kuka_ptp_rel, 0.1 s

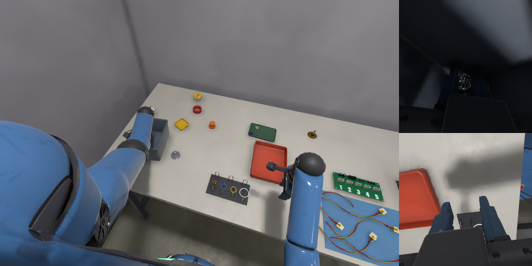R joints -10 12 104 0 -113 93, 503 -142 144, 6 1 -100, -99 -12 -6, 42. L joints 32 41 33 -19 -85 -58, 489 553 28, -32 18 -93, -50 -87 0, 21. Torso joints 791. Base. Camera 100 32 862, 57 26 -78, 41 -91 0

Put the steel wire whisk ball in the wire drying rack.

L: PTP_REL {A1 -0.01, A2 -0.72, A3 1.78, A4 1.40, A5 0.01, A6 -0.35}
L: GRIP(17.5)
